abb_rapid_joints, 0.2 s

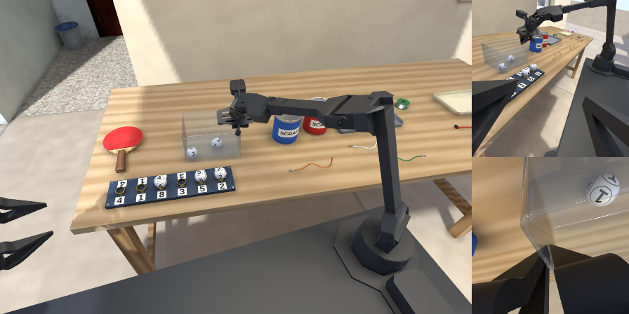R joints 32 27 84 -32 47 58, 571 -241 110, 56 -10 -82, 16 99 -2, 2. L joints 21 -51 152 78 49 85, 216 250 262, 31 -91 -28, -95 -30 -8, 66. Camera -129 -23 689, 67 -20 -71, -29 -96 0
T_ROB_R: MoveAbsJ [32.2,26.7,83.6,-31.7,47.2,58.1], vmax, fine, tool0;
T_ROB_R: g_MoveTo 2.5;
T_ROB_L: MoveAbsJ [20.7,-50.8,151.7,77.9,49.3,84.9], vmax, fine, tool0;
T_ROB_L: g_MoveTo 66.0;

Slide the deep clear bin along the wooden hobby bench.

T_ROB_R: MoveAbsJ [32.1,23.3,89.1,-34.0,47.2,63.5], vmax, fine, tool0;
T_ROB_R: g_MoveTo 0.0;
